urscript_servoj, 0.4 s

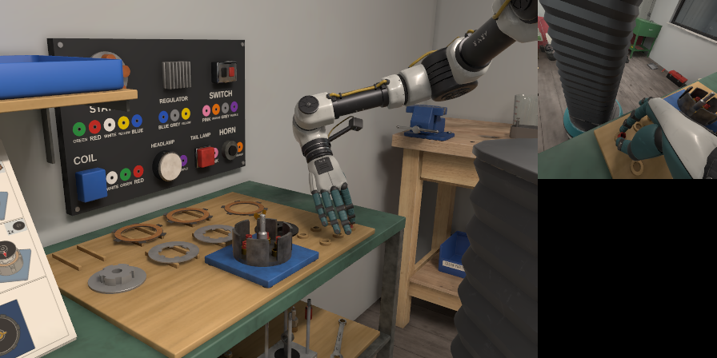R joints -13 64 88 104 -92 -82, 219 -449 41, -34 6 -94, 13 99 2, 48, tips 19 35 125, 21 58 127, 4 139 114, -16 134 108, -35 118 91. Torso joints 437. Base. Camera 505 516 405, -11 -96 -27, -99 12 1
servoj([-0.2259, 1.1200, 1.5417, 1.8167, -1.6017, -1.4306])
rq_move(126)
set_thumb([0.019, 0.035, 0.125])
set_index([0.021, 0.058, 0.127])
set_middle([0.004, 0.139, 0.114])
set_ring([-0.016, 0.134, 0.108])
set_little([-0.035, 0.118, 0.091])
set_torso([0.437])
set_base([0.000, 0.000, 0.0000])

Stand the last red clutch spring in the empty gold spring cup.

servoj([-0.2640, 1.2133, 1.6151, 1.9248, -1.5104, -1.3479])
rq_move(167)
set_thumb([0.020, 0.041, 0.123])
set_index([0.021, 0.053, 0.125])
set_little([-0.034, 0.118, 0.091])
set_base([0.000, 0.000, 0.0001])
